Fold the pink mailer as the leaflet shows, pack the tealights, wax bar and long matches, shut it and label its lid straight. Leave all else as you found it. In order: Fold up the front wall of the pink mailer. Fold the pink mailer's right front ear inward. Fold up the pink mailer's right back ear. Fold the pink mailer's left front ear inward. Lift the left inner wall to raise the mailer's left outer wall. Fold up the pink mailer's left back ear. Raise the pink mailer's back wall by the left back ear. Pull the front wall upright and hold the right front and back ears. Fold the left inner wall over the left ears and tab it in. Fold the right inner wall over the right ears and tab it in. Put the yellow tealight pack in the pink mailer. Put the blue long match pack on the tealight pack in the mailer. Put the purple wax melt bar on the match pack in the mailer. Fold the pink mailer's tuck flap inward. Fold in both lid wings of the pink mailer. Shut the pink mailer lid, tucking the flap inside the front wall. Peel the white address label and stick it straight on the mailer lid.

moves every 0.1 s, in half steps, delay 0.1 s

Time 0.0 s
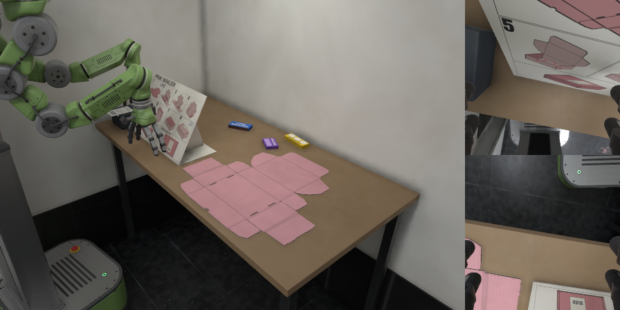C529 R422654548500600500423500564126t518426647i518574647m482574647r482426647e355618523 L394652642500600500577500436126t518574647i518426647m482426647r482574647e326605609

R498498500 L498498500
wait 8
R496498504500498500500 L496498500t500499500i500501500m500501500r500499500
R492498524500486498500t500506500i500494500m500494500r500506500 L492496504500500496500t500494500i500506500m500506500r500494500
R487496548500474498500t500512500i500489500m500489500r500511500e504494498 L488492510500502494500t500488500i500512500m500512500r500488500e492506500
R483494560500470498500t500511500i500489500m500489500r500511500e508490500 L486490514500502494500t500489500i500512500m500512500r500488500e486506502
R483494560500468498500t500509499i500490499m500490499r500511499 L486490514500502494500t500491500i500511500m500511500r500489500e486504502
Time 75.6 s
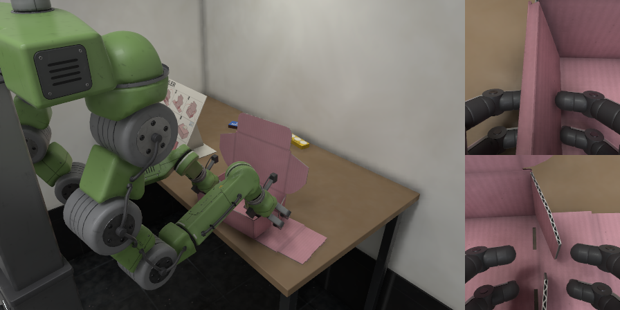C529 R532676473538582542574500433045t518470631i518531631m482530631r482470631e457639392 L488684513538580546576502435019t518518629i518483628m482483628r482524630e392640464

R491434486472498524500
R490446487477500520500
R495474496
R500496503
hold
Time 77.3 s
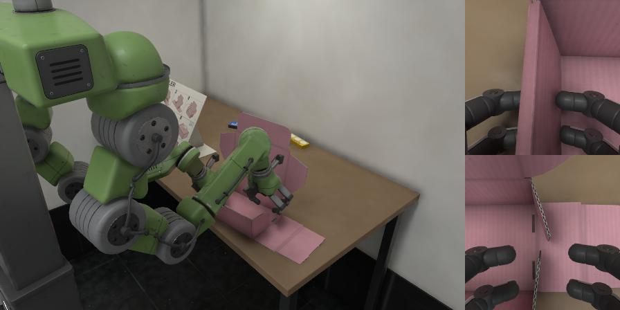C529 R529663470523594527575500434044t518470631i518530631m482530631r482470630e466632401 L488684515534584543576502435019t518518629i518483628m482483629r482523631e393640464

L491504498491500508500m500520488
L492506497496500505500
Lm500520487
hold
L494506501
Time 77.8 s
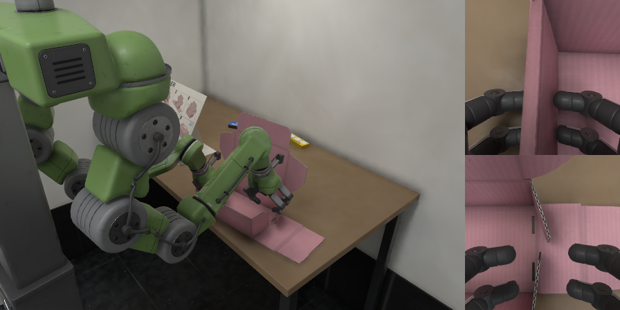C529 R529663471523594526575500434044t518470631i518530631m482530631r482470630e466632401 L487684515531588537576501434016t519516629i518484627m482484629r482520631e396639466

hold
hold
R506522509500502500500
R513544520499504502500 Li500519491
R511554516
R504556508
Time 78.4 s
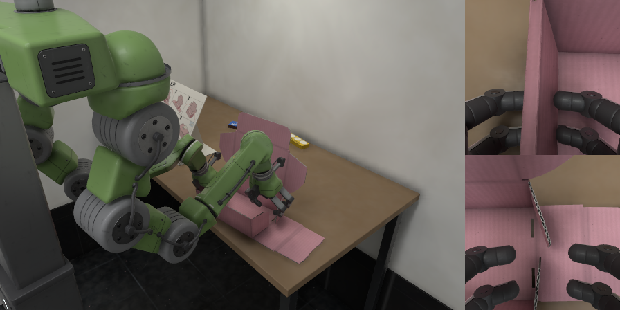C529 R531668473523594525574500433044t518470631i518530631m482530631r482470630e468633403 L487684514531587537576501434016t519516629i518484627m482484629r482520631e396639465

R500558503
R498554499
R500534497
hold
hold
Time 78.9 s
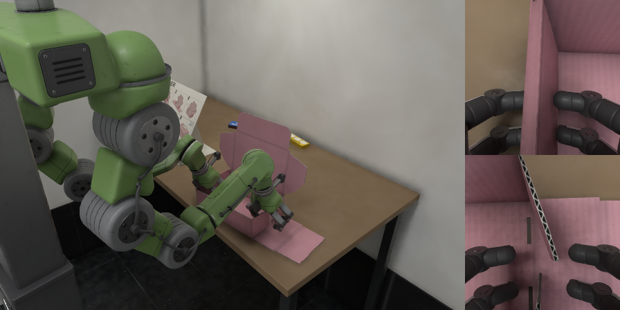C529 R532682474522594525574500433044t518470631i518530631m482530631r482470630e467637402 L487684515531587537576501434016t519516629i518484628m482485629r482520631e396639465

Rt500504500i500497500m500497500r500503500 Li500518492m500520486
Rt500507500i500495500m500495500r500505500
Rt500506500i500495500m500495500
Ri500495500m500495500r500505500
Ri500495500m500495500r500505500
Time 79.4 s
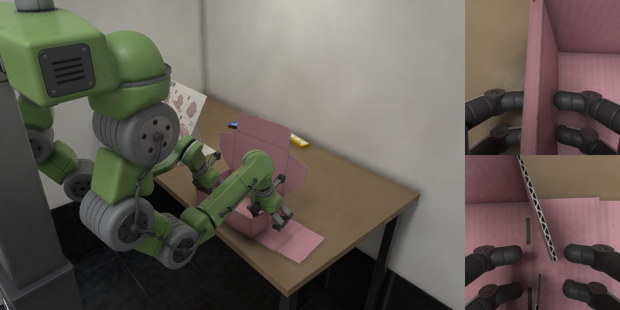C529 R532682474523594525574500433034t518476631i518526631m482525631r482474630e467637402 L487684515531587537576501434016t519516629i518484628m482485629r482520631e396639465

Rt500501500i500495500m500495500r500505500
Rt500502500i500495500m500495500r500505500
Rt500503500i500495500m500495500r500505500
Rt500503500i500495500m500495500r500505500
Rt500504500i500495500m500495500r500505500
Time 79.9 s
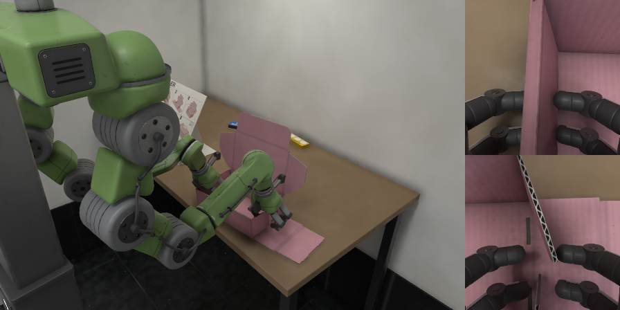C529 R532682474523594525574500433024t518479631i518519631m482518631r482481630e467637402 L487684515531587537576501434016t519516629i518484628m482485629r482520631e396639465

Rt500504500i500495500m500495500r500505500
Rt500504500i500495500m500495500r500505500 Li500518493m500521485r500477484
Rt500504500i500495500m500495500r500505500
Rt500504500i500495500m500495500r500505500
Rt500504500i500495500m500495500r500505500
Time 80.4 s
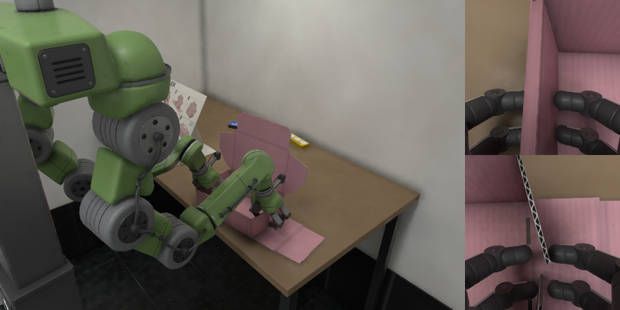C529 R532682474523594525574500433011t518485631i518512631m482511631r482488630e467637402 L487684515531587538576501434016t519516629i518484628m482485629r482520631e396639465

Rt500504500i500494500m500495500r500505500
Rt500505500i500494500m500495500r500505500
Rt500505500m500500499r500499500
Rt500500499i500499499m500498499r500502499
Rt500505496i500490493m500490493r500511493
Rt500510492i500482486m500481487r500519487
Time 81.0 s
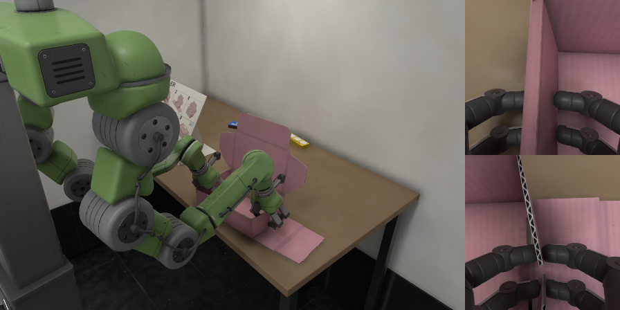C529 R532682474523594525574500433001t518490631i518506632m482508631r482491631e467637402 L487684515531587538576501434016t519516629i518484628m482485629r482520631e396639465

Rt500514489i500478482m500477482r500523482 Li500517494m500521484
Rt500514490i500479484m500477483
R497500500
R496500502
R495500504
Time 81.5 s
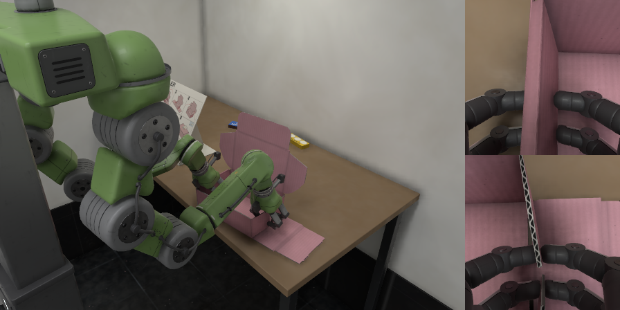C529 R532682474523594525574500433000t518490630i518505630m482507631r482492631e467637402 L487684515531587538576501434016t519516629i518484628m482485629r482520631e396639465

R495500504
R495500504
R495500504
R495500504 L494504501
R495500504 L494500501
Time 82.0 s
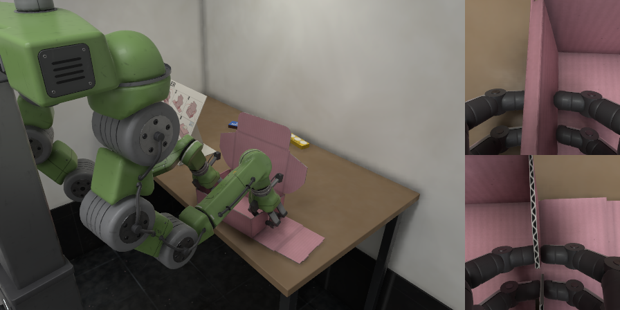C529 R530682475523594525574500433000t518490630i518504630m482506631r482492631e466637402 L487683515531587538576501434016t519516629i518485628m482485629r482520631e396639465

L494498501
L494496501
R498504499 L497496500
R498510499 L497498500
R498514499
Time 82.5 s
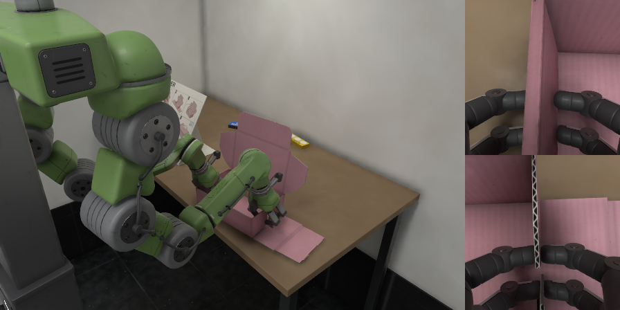C529 R530682476523594525574500433000t518491630i518504630m482506630r482492630e466637402 L487683515530588537576502435015t519516629i518485628m482485629r482520631e396639465

R498516499
hold
Li500516495m500520483
hold
L499500502
Lt500491495i500512496m500516488r500482489
Lt500497499i500504499m500506497r500493497
Lt500501500i500500499m500499500r500501500
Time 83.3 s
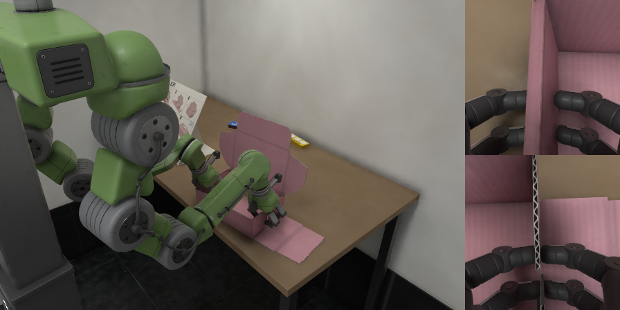C529 R530682476523594526574500433000t518491630i518505630m482506630r482492630e466637402 L487683514531587538576502434015t519516629i518485629m482485629r482520631e396639465

Lt500501500i500499500r500501500
Lt500502499i500498499m500498499r500501499
Lt500502499m500498499r500501499
Lt500502499i500498500m500497500
Lm500498500
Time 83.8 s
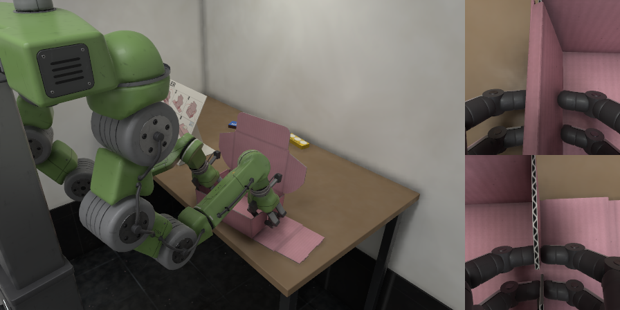C529 R530682476524594526574500433000t518490629i518505630m482506630r482492630e466637402 L487683515530588537576502434021t519520629i518483628m482482629r482525632e396639466

L500500500499500502500
R498518499t500513492i500480486 L500504497492500507500r500498499
R498522499 L498510496485502514500
R500524497 L499514494482502517500r500498499
R500528497496500502500t500514491i500480485r500523483 L501514496482502517500r500498499
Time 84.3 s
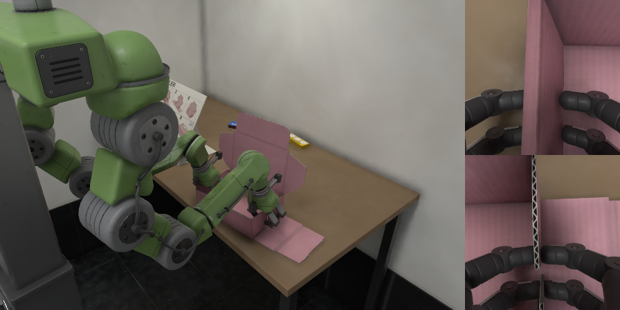C529 R530683476524593527574500433000t518490629i518505629m482506630r482492630e466637402 L486684514524592530575502434023t519521629i518482629m482481629r482525631e399638467

R500530497 L501512496482502517500r500498499
R498530496 L499512494482502517500t500498501i500498501m500501501r500499499
R498526496 L500508497487502510500t500500501m500504501
L499504502i500499501
L496500505m500500501
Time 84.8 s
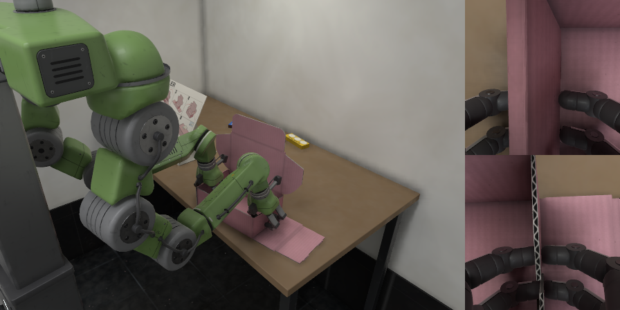C529 R530685476524593526574500433000t518491628i518505629m482507630r482492630e466638402 L485687512512598517573502432025t519521630i518480630m482482630r482524630e408635471

L496500505t500494498i500508497m500507496r500491497
L496500505t500488494i500517491m500515491r500483492
Lt500484492i500522487m500520486r500477488
L499498502t500489494i500515491m500515490r500484491
R497518498 Lt500491497i500514494m500515493r500487495
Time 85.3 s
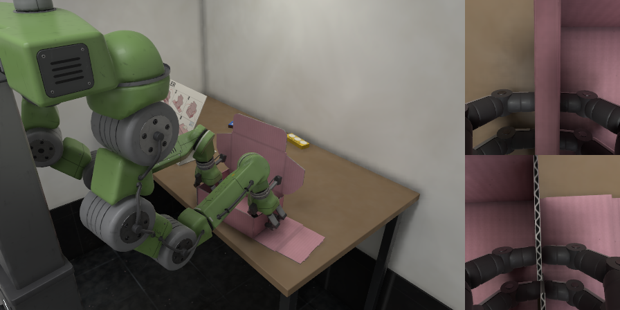C529 R530685476524594526574499433000t518491628i518505629m482507630r482492630e466638402 L484687513512598517574502432006t519512626i518490625m482491626r482513625e407635471

hold
hold
Lt500491495i500515491m500515490r500487493
Li500515490
L503500500503500500500
L504498501512500491500
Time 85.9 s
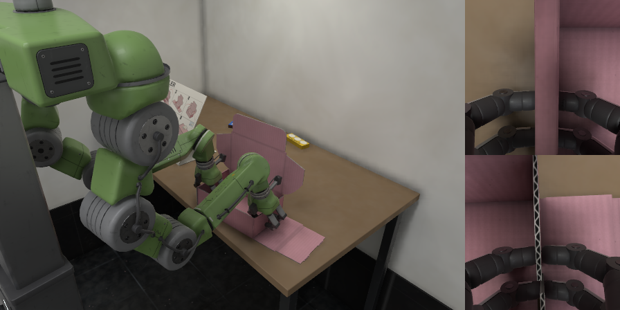C529 R530685476524593526574499433000t518491628i518505629m482507630r482492630e466638402 L484687513513598517574502432005t519511628i518491627m482491628r482513628e407635471

L506496502520500483500
L505494504524500478500
L506494505525500476500t500490493i500515488r500487494
L506494505525500476500m500515491
L508494506525500476500t499490491
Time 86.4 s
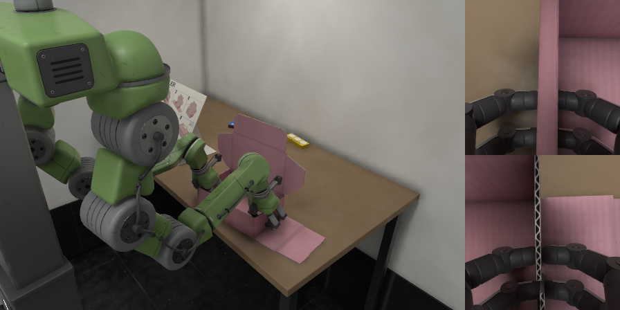C529 R530685476524593526574500432000t518491628i518506629m482507630r482492630e466638402 L485686515527591533574503433004t519512630i518492628m482492627r482513628e399638467

L508502506526498479500
L506512505523498482500
L505524504518498486500
L504532505517498488500t501489492i500513490m500515490r500485490
hold
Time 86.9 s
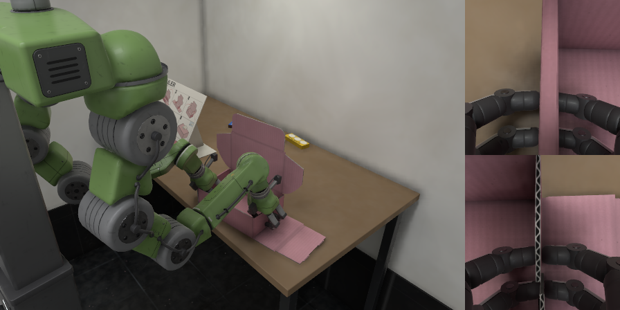C529 R530684476525593526574499432000t518491628i518506629m482507631r482492630e466638402 L486685516536584540574500433005t517512630i518492628m482491627r482513628e393640464

hold
hold
hold
L502536504t501491493i500513491m500514491r500487491
L502542504i500512492m500513492r500488492
L502542504520496493500t501492493i500511492
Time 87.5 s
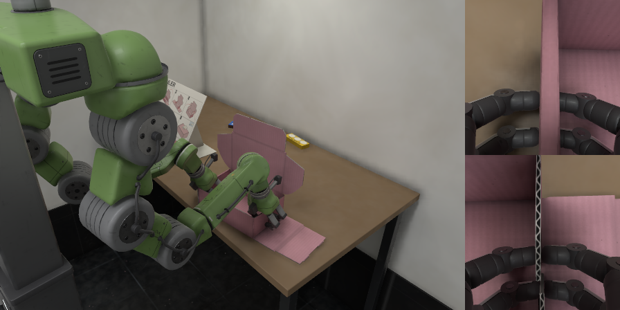C529 R530684476525593526574499433000t518491629i518506629m482507631r482492630e466638402 L487685516537585538574499432005t518512630i518491628m482491627r482512628e393640464

Lt500494496i500508495m500510495r500491495
Lt500498498i500503498m500504498r500497498
Lt500501500i500499500m500501500r500501500
L499542504m500499500r500502500
Lt500502500i500498500m500499500r500503500
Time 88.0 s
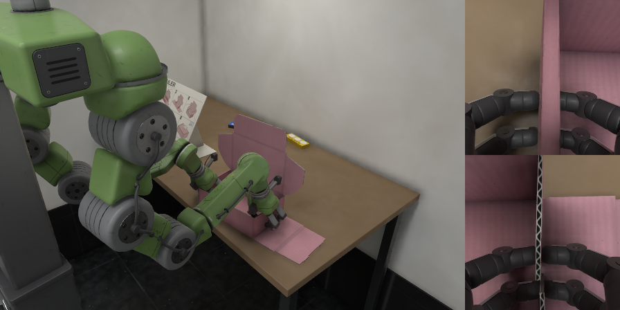C529 R530685476525593526574499433000t518491629i518506629m482507631r482492630e466638402 L487685516538585538574497432006t518513630i518490628m482490628r482512628e393640464

Lt500503500i500498500m500498500r500503500
Lt500506501i500494500m500495500r500505501
Li500493501m500493502r500507502
Lr500507502
Lt500501500i500497502r500506502
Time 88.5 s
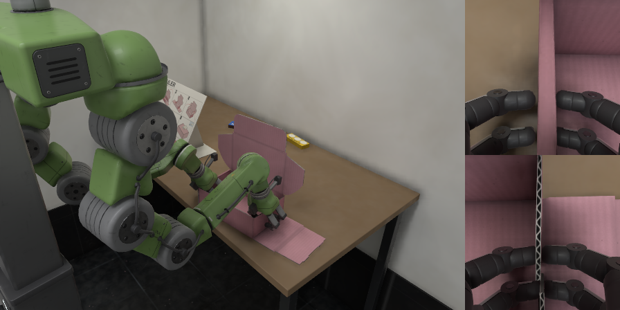C529 R530685476525593526574499432000t518491629i518506629m482507631r482492630e466638402 L488685516539583539572498431018t518518630i518485629m482485628r482518629e392640464

Lm500498501r500504502
L496542502i500499501
L495538504t500499500r500499500
Lr500497499
L496538502
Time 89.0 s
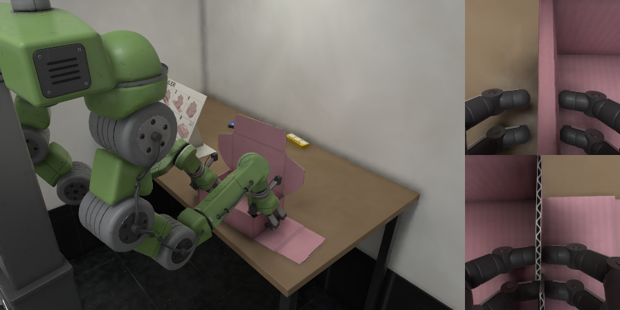C529 R530685476524593526574499432000t518491629i518506629m482507631r482492630e466638402 L488684516539583540572499431023t518520631i518481630m482481630r482524631e392640464

Lr500495500
Lt500498499i500503499m500503499r500497499
Lt500496498i500506498m500506498r500495498
Lt500497498i500505498m500505498
Lm500503499
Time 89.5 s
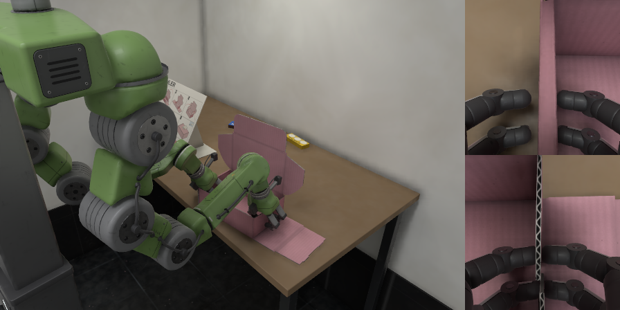C529 R530685476524593526574499432000t518491629i518506629m482507631r482492630e466638402 L488684516539583540573499431019t518518630i518483630m482483629r482521630e392640464

Lt500499500i500501500m500500501r500499500
Li500500501
L496536499513492500500i500499501m500499501
L498522496511492508500i500499501
L500508493507492518500
L502506491502492521500m500499501r500500501
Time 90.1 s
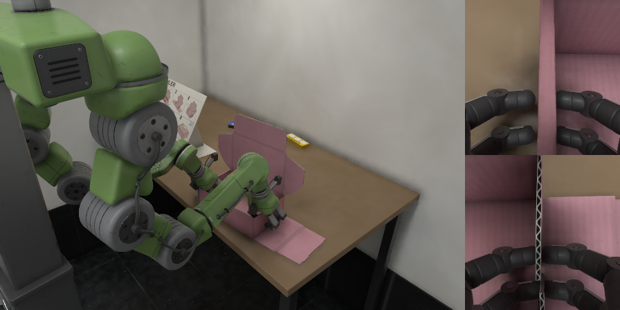C529 R530685476524594526574499432000t518491629i518506629m482507631r482492630e466638402 L487685516536584540573501431015t518517630i518486629m482485630r482519630e393640464

Ri500478484r500522484 L499506492498492523500t500498500i500501500m500501500r500498500
L496504495499496514500t500494497i500508496m500508496r500491496
L497502498501498506500t500489494i500517490m500516490r500483490
Lt500487492i500521486m500520487r500479487
L503500500t500491495i500518489m500516490r500486492
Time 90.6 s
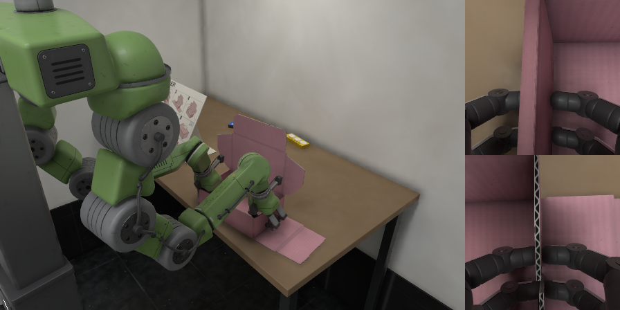C529 R530685476524594526574499432000t518491629i518506629m482507631r482492630e466638402 L486686514522589539574511434007t518511628i518488628m482489628r482513627e400638466

L503500500
Lr500487494
L502500501
hold
hold
L505498504509502492500i500516490m500514491r500489494
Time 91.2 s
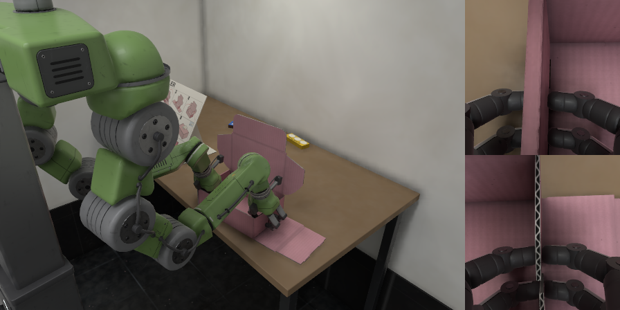C529 R530685476524594526574499433000t518491629i518506629m482507631r482492630e466638402 L486686514522589539575510434005t518510628i518489628m482490628r482512627e400638466

L508496506519504484500t500494496i500514491m500513492r500491495
L508494506523504482500t500495496m500511493r500492496
L507496508522504481500t500495497i500513491m500510494r500493497
L506516509519504482500t500496497i500512491r500494498
L502536507515504486500m500509494r500495498
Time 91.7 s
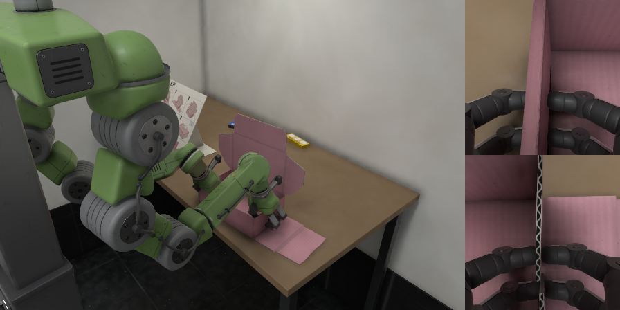C529 R530684476524593526574499432000t518491629i518506629m482507631r482492630e466638402 L488684516531582548575510435005t518510628i518489630m482490628r482512627e395640465

L498540506513504490500i500511492r500494496
L496540505t500497498i500511493m500510495
Lm500509496r500495497
Li500511494
hold
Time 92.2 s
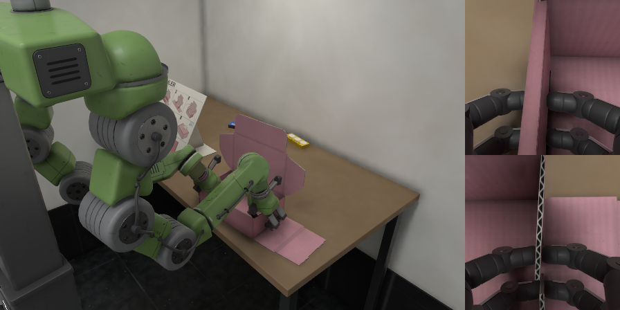C529 R530685475524594526574499432000t518491629i518506629m482507630r482492630e466638402 L488684516533580550575509435005t518509627i518488629m482489627r482510627e395640464

Lt500498498
Li500511494
hold
hold
hold
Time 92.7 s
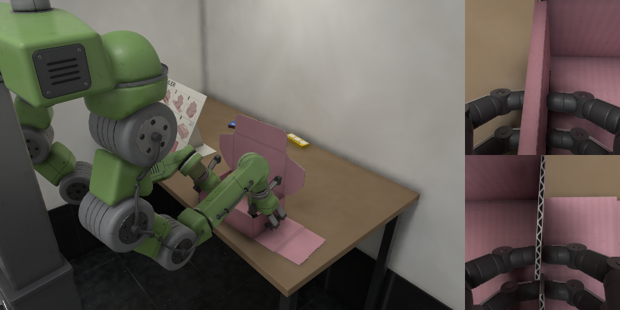C529 R530685475524594526574499432000t518491629i518506629m482507630r482492630e466638402 L488684516533580550575509435005t518509627i518488629m482489627r482510627e395640464

Lt500498499i500508495m500507497r500497498
Lt500499500i500503499m500503500r500499500
Lt500501500i500500501m500500501r500501500
Lt500502500i500499500m500499500r500502500
Lt500503500i500499500m500499500r500503500
Lt500503500i500499499m500499499r500503500
Lt500503500i500499499m500498499
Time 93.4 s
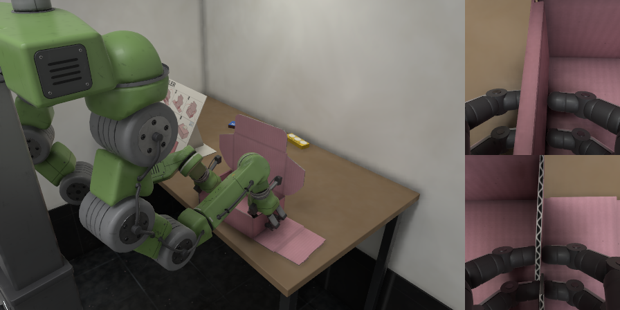C529 R530685475524594526574500432000t518491629i518506629m482507630r482492630e466638402 L489685516534580550575509435011t518512627i518485630m482485628r482512627e394640464

Li500499499
Lm500499500
hold
L489532504511502496500
L488516499502502504500i500501500m500501500
L489498494493500510500
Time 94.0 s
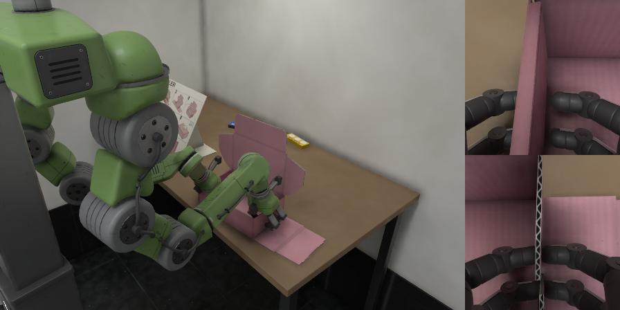C529 R530685475524594526574500432000t518491629i518506629m482507630r482492630e466638402 L489685516534580550575509434015t518514627i518483629m482483628r482514627e394640464

L500490503494500508500
L512494511494500505500
L517500518494500505500i500501500
L517504520495500504500
L512506514i500501500
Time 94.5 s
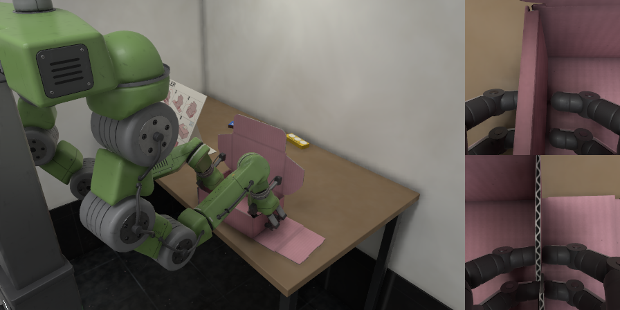C529 R530685475524594526574500432000t518491629i518506629m482507630r482492630e466638402 L490684517525587543575511434015t518514627i518483629m482484627r482514627e401638467

hold
Lm500501500
L500500500
L500500500499500502500
hold
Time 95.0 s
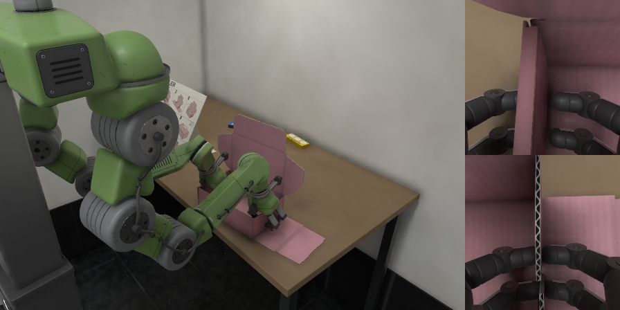C529 R530685475524594526574500432000t518491629i518506629m482507630r482492630e466638402 L491685519525587542575510434015t518514627i518484629m482485628r482514627e403638468

L502500501502502497500t500497503i500504501m500502503r500499504
L505498504510502490500
L505496506516502485500i500499501
L507496508519502484500t500497501i500498500m500498501r500496501
L504510508514502488500t500497500m500498500r500495500
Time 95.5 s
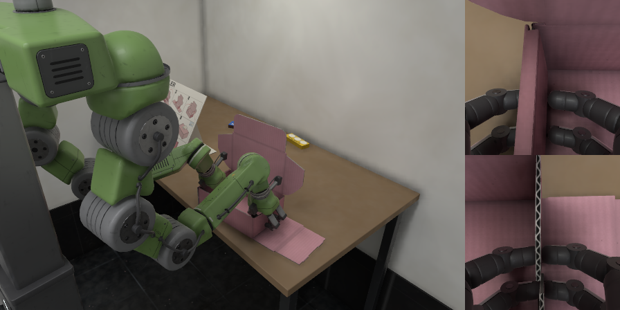C529 R530685476524594526574500432000t518491629i518506629m482507630r482492630e466638402 L492684519530583547575510434011t518511630i518484631m482485631r482513631e400639467

L500532507508502493500t500497500r500495500
L494540505t500497500r500495500
L491536506501502498500t500497500r500495500
L489534504501502498500t500497500
Lt500502500r500501501
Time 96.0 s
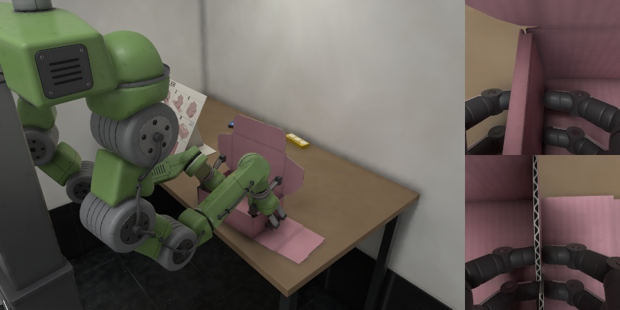C529 R530685475524594526574500432000t518491629i518506629m482507630r482492630e466638402 L493685520535577553575510435010t518507630i518481631m482482631r482507629e398641466

Lt500500499i500505498m500505498r500499500
L488532506t500498497i500510495m500509495r500495497
Lt500494495i500514493m500513493r500490495
hold
Lt500496498i500512494m500512494
